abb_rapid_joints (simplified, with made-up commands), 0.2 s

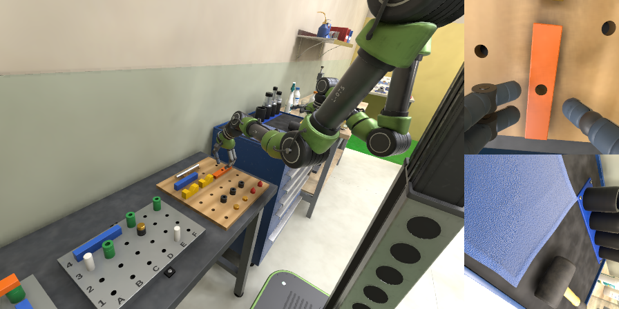R joints 31 -20 137 0 -108 -1, 382 -396 1094, 65 -37 -67, 58 -34 74, 126, tips 0 -75 146, 12 74 147, -12 74 147. L joints -30 15 73 -23 -54 -142, 565 -14 918, 0 0 -100, 100 1 0, 34, tips 0 26 146, 12 -25 146, -12 -25 146. Torso joints 802. Base. Camera 80 728 1439, 45 -76 -47, -82 -56 11
T_ROB_R: MoveAbsJ [30.5,-20.5,136.5,0.4,-107.9,-0.5], v10, fine, tool0;
T_ROB_R: g_MoveTo 126.1;
T_ROB_R: Set_thumb [0.0,-74.9,145.6];
T_ROB_R: Set_index [11.5,73.7,146.7];
T_ROB_R: Set_middle [-11.5,73.7,146.7];
T_ROB_L: MoveAbsJ [-29.6,15.1,72.8,-23.3,-54.2,-141.8], v10, fine, tool0;
T_ROB_L: g_MoveTo 34.1;
T_ROB_L: Set_thumb [0.0,26.1,145.5];
T_ROB_L: Set_index [11.5,-25.2,146.5];
T_ROB_L: Set_middle [-11.5,-25.0,146.5];
Set_torso [802.4];
Set_base [0.0,0.0,0.0];

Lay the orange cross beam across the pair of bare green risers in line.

T_ROB_R: Set_thumb [0.0,-74.8,145.6];
T_ROB_R: Set_index [11.5,73.6,146.8];
T_ROB_R: Set_middle [-11.5,73.6,146.8];
T_ROB_L: MoveAbsJ [-29.4,15.2,71.2,-23.6,-52.9,-141.3], v40, fine, tool0;
T_ROB_L: g_MoveTo 34.2;
T_ROB_L: Set_index [11.5,-25.6,146.4];
T_ROB_L: Set_middle [-11.5,-25.1,146.4];
Set_base [0.2,0.0,0.0];
